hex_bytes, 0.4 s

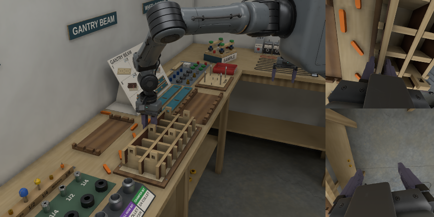R 665 621 1544, 0 100 0, 96 0 -27, 94. L -60 628 1047, 1 100 0, 91 -1 -40, 28. Base. Camera 1551, 0 46 89, 100 1 0

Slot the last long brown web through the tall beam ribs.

8008008008008008000008028067D4800800800B2E800800800
